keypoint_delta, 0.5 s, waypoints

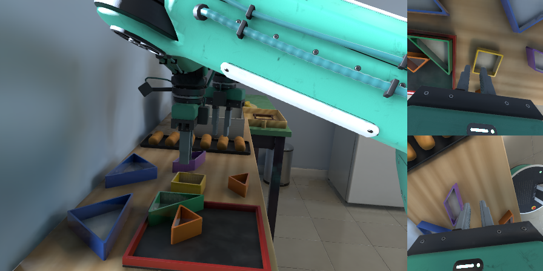R 59 220 929, -1 100 1, 95 1 -32, 20. L -27 232 721, 0 100 0, 13 0 99, 20. Base. Camera 325, 1 25 97, 100 -5 0

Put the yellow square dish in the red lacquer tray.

R500499499499500500499500500 L504530500502500500502500500 B500501500
